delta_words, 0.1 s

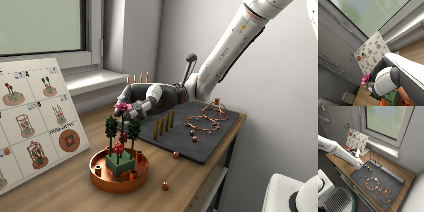R -67 231 522, -38 17 -91, -91 10 40, 0, tips 21 49 176, 24 75 178, 9 64 89, -15 61 80, -31 59 72. Base. Camera 412, 4 36 93, 99 -11 0

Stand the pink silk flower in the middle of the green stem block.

R right 0 open 10t500494500i498512500m500499506r501497504l500498503 B500500500
